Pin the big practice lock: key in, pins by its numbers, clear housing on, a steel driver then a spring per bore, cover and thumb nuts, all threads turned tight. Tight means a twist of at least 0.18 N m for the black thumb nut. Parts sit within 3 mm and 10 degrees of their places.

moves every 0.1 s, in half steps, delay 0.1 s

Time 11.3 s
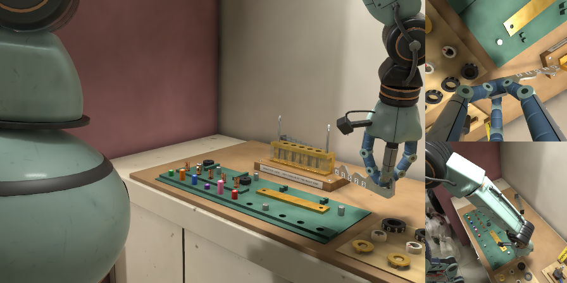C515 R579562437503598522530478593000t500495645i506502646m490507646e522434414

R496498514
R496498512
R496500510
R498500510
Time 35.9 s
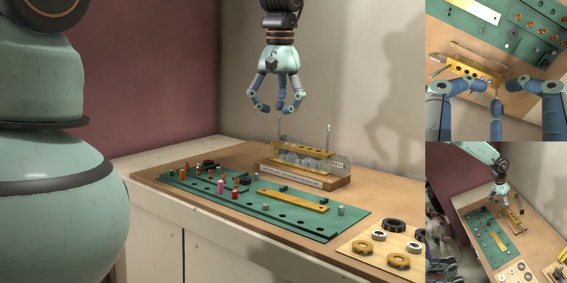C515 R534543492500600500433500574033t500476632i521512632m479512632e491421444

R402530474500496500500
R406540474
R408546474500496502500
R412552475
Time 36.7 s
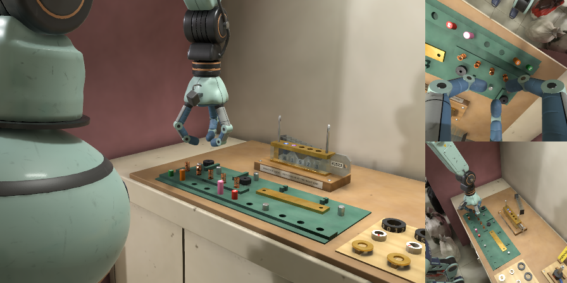C515 R494563481501600500430500571033t500476632i521512632m479512632e481421452

R452536487
R474520494
hold
hold
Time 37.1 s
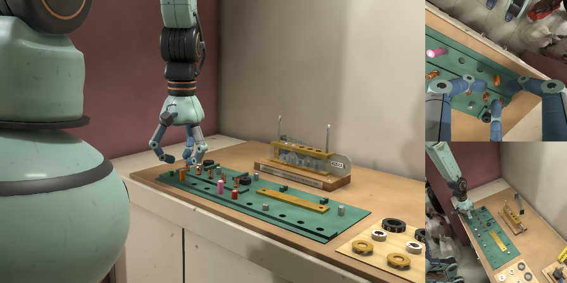C515 R486569478500600500429500571033t500476632i521512632m479512632e480424455

hold
R500512500t500506500i496498500m504498500
R500522500498500500500
R502526500t500505500i496498500
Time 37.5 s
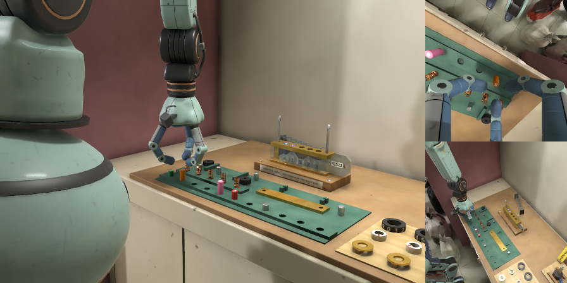C515 R486571478500600500429500571028t500479632i519511632m480511632e480426457

R500526500t500503500i496498500m504498500
R500520500t500503500i496498500m504498500
R500512500t500503500i496497500m504498500
R500506500t500503500i496497500m504498500
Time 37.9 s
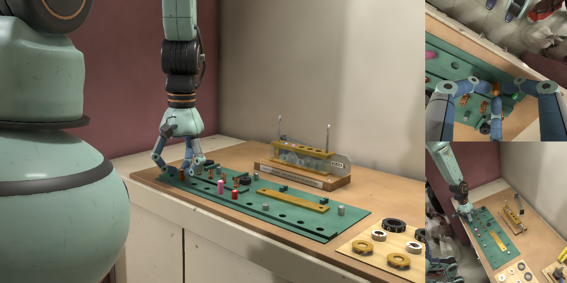C515 R486576479500600499429500571018t500484632i515509632m485509632e481429459

Rt500504500i496497500m504498500
Rt500504500i496498500m504497500
Rt500504500i496498500m504497500
Rt500500499i499500500m500499500
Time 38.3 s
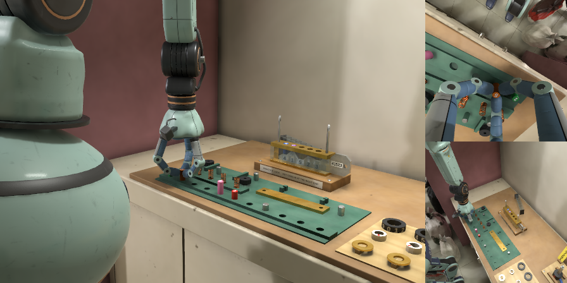C515 R486576479500600499429500571010t500488633i511506633m489507633e482429460

Rt500502498i497498497m503498497
R500498500t500504497i494496495m506496495
R502480500t500506496i493495494m508496494
R508458502500502500500i493496495
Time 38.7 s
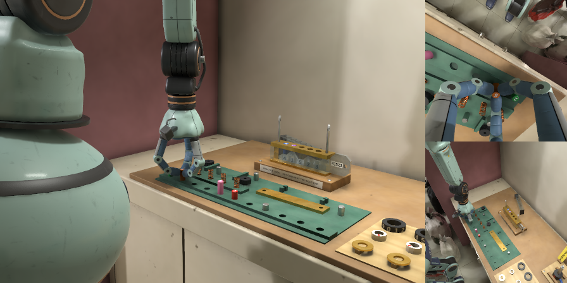C515 R486576479500600499429500571008t500488632i510506632m489506632e481429460

R526440504500514500500t500505497
R546434509500530500500m506496496
R568432513500544500500
R582436517500554500500
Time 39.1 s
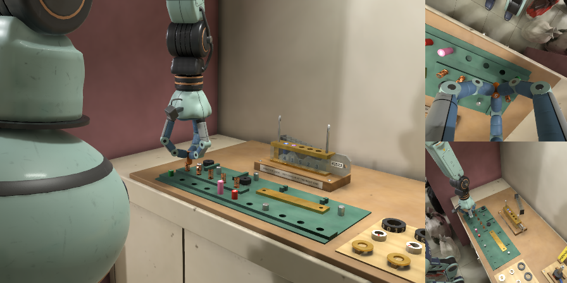C515 R491564480500600500437500578007t500488632i510505632m490506631e481421452

R590440519500558500500
R594446518500558498500
R598454518500558498500
R600460520500558498500
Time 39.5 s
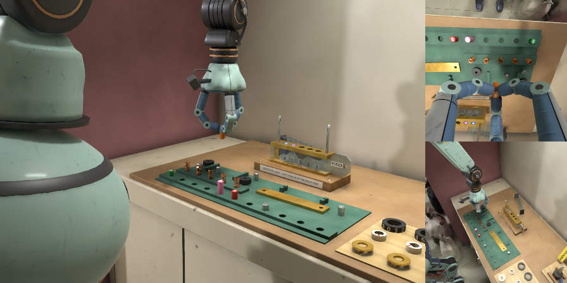C515 R513550484500600500480500598007t500488632i509505631m490506632e486416443

R602468520500560500500
R604476520498560500500
R604490520498556498500
R600506520500556498500
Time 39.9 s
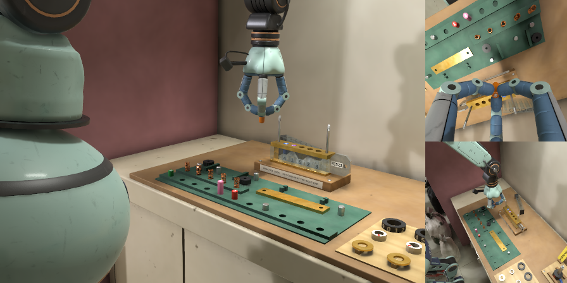C515 R532544488499600500519500598007t500488632i509505631m490506632e492420442

R582526517500550498500
R564542513500542498500
R542556509500530498500
R522560504502516498500i495497497m506495495
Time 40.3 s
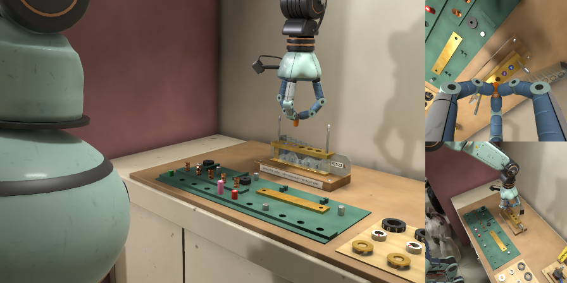C515 R551550492499600499556501583007t500488632i509505631m490506632e504434447

R508540500502506498500
hold
hold
hold
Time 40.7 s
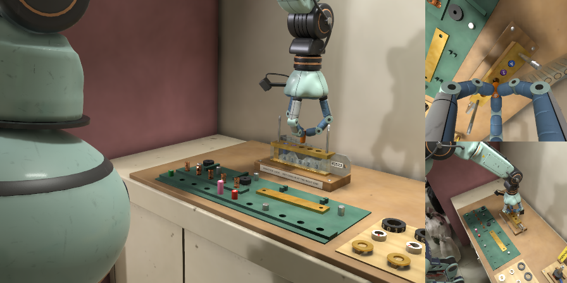C515 R553557492500600500560500580007t500488632i509505631m490506632e506437448

R500506502
R500510504
R498512502
R500514500
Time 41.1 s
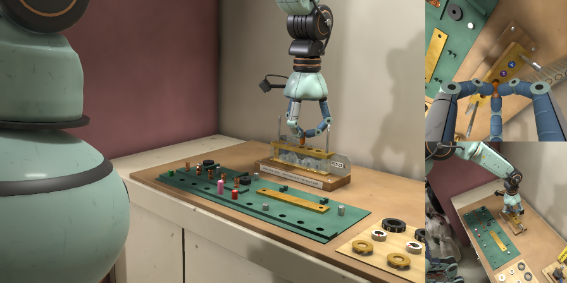C515 R553558493500600500560500580007t500488632i509505631m490506632e506438448

R500516500
R500516500
R498512500
hold
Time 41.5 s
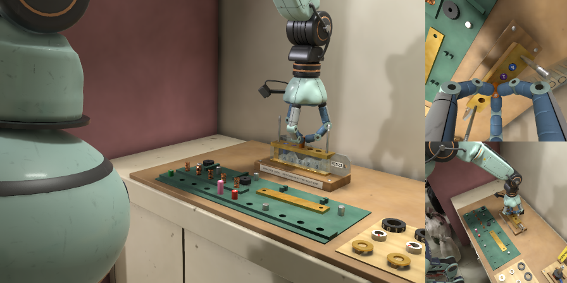C515 R553561493500600500560500580007t500488632i509505631m490506632e507440449

R500500500
hold
Rt500504497i496498497m505496496
R500500500500496500500t500501499i499499499m502499499
R500500500500490500500t500499500i501500500m499500500
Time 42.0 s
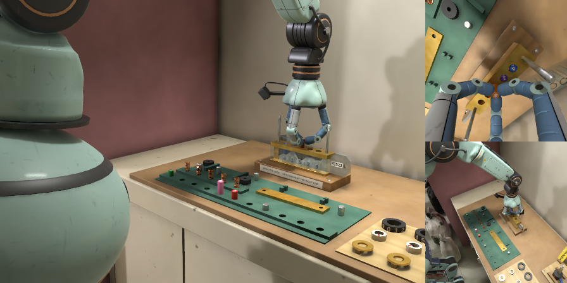C515 R553562493500600500559500581008t500488632i510505631m490506632e507440449

R500500500500490500500t500497500i503502500m497502500
R500496500500490500500t500495500i504503500m496502500
R500478500t500488500i510506500m489506500
R500458500500496500500t500491501i509505501m492505501
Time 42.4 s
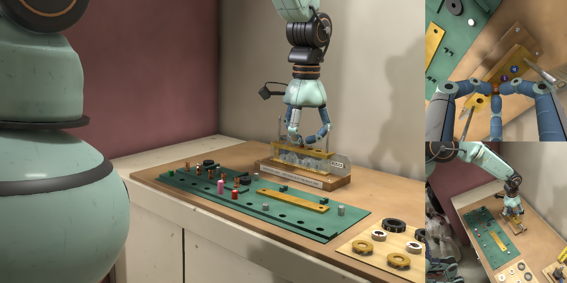C515 R553560493500600500554500584019t500481632i514508632m485509632e506439448

R496444500500490500500t500494500
R490436500500482500500t500499500m498501500
R478444500498476502500m499500500
R462462497498472502500
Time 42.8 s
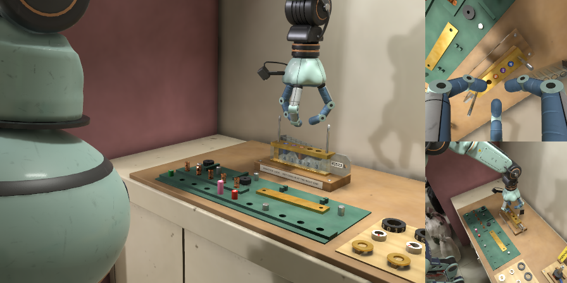C515 R551547492500600500543500590032t500476632i521512632m479512632e502431446

R440486495500466500500
R418504493500458500500
R406518492500454502500
R400530490500450502500
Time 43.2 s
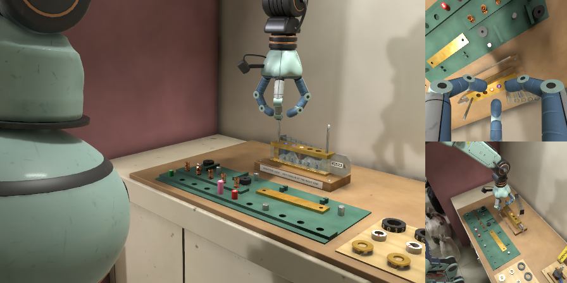C515 R534547491500600500514500599032t500476633i521512632m479512632e494423445

R400536490500448502500
R400540490500448502500
R400542492500448500500
R402542492500448500500
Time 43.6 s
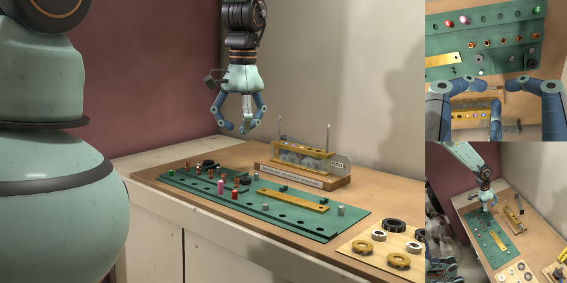C515 R513556489500600500475500597032t500476633i521512632m479512632e487421448

R402544490500448502500
R402546490500448502500
R406546492500450502500
R408544492500454502500
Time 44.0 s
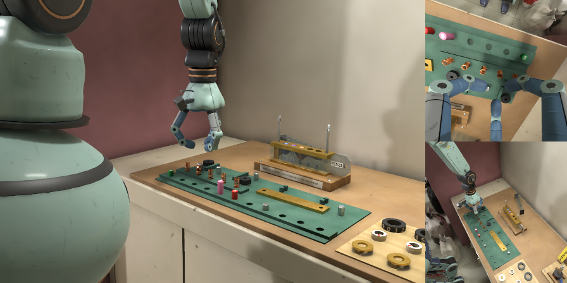C515 R492566487500600500440500580032t500476633i521512632m479512632e480423455

R424536493500470500500
R444526493500486500500
R470514496
R490504500
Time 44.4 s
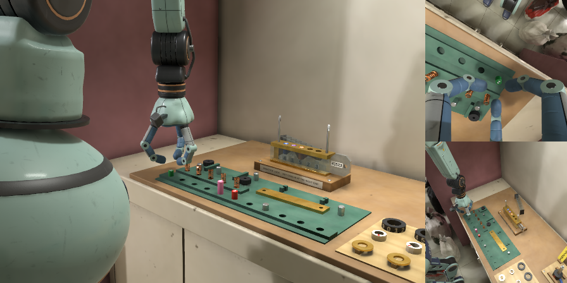C515 R479571485500600500429500570032t500476633i521512632m479512632e475426460

hold
hold
R500512498t500505500i496498500m504498500
R500524498
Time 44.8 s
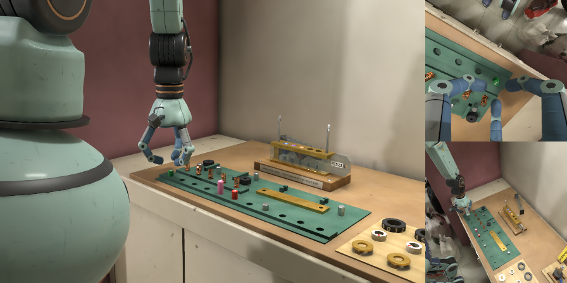C515 R479572485500600500429500570031t500477633i520511632m480512633e475427461

R500528500t500505500i496498500m504498500
R502526500t500503500i496498500m504497500
R500520500t500503500i496498500m504497500
R500512500t500503500i496498500m504497500
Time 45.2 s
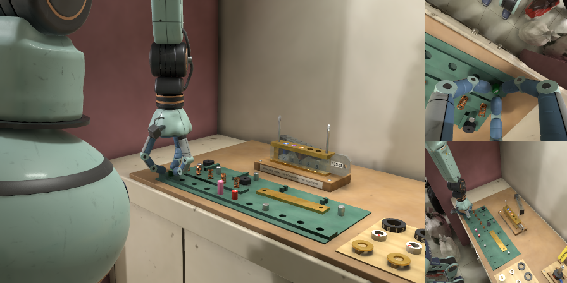C515 R479578485500600500429500571019t500482633i515509632m485509633e477432464

R500506500t500504500i496498500m504498500
Rt500504500i496498500m504498500
Rt500504500i496497500m505498500
Rt500504500i496497500m505498500
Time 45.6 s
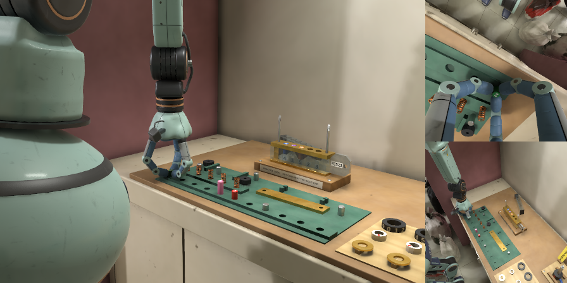C515 R479579485500600500429500571010t500487633i511507633m489506633e477432464

Rt500500499i499499499m501499499
Rt500502497i496498496m504498496
R500498500t500505496i493496494m507496494
R502478500t500506496i492496494m507496494
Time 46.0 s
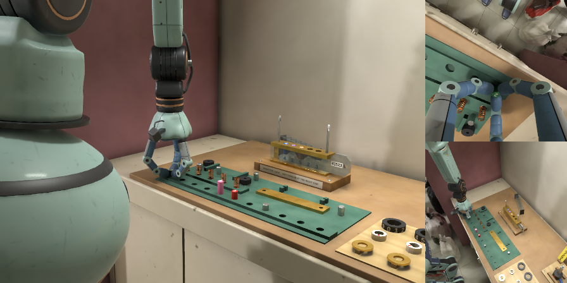C515 R479579485500600500429500571008t500487632i510506632m490506632e477432464

R506456500500502500500t500505497
R524442500500510500500
R546438501500520500500
R570442503500532500500m506496496
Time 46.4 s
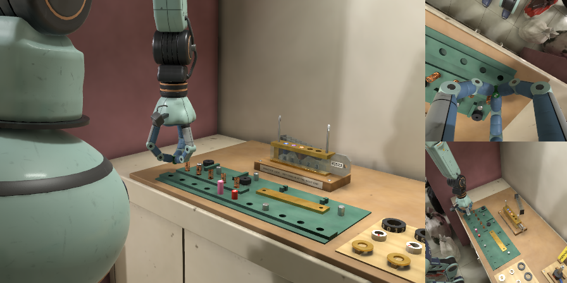C515 R483569485500600500433500574007t500488632i510506632m490505631e476426459

R590450503500540500500
R600462504498542500500
R606468504500542500500
R608476504500544500500
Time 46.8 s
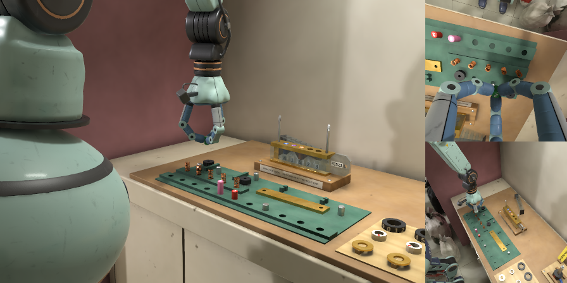C515 R505558486499600500461500592007t500488632i510506632m490505632e485420449

R608482502500544498500
R608488502498542498500
R610492504500542498500
R610496504500544498500
